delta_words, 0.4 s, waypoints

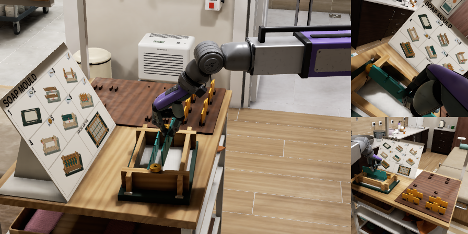R -11 728 1348, 7 100 0, -99 7 11, 0, tips 16 41 121, 21 56 121, 5 56 121, -8 31 78, -18 32 70. Base. Camera 851, 0 45 89, 100 -1 0

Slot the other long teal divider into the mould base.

R left 1 down 7 tipnear 2 ccw 3 tipleft 3 close 1t501507497i500496499m500497499r499500500l500500501
